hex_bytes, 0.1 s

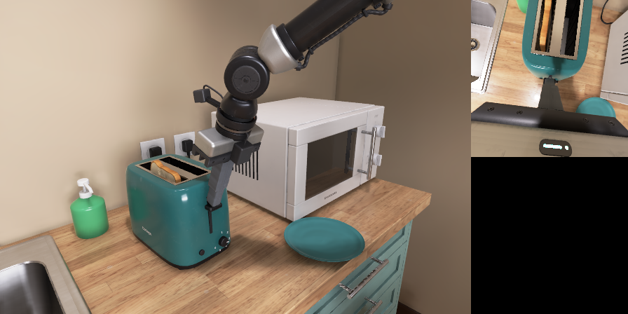R -52 279 570, -26 93 27, 72 0 69, 0. Camera 443, -1 32 95, 100 3 0

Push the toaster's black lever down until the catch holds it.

7CA800886800800800FFB
